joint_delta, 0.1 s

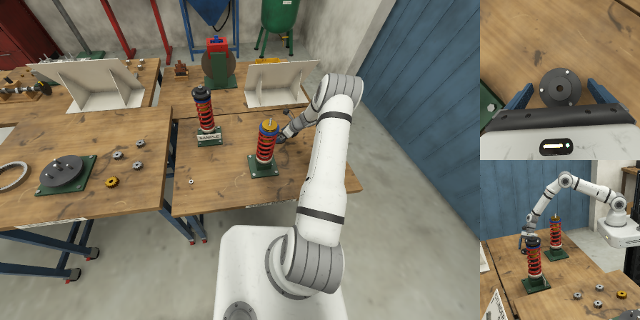R joints 13 61 85 56 37 63, 716 -40 23, 29 44 -85, 83 -55 0, 108. Torso joints 503. Camera -4 153 784, 58 2 -82, 4 -100 0

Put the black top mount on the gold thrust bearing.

R499504499503498497500
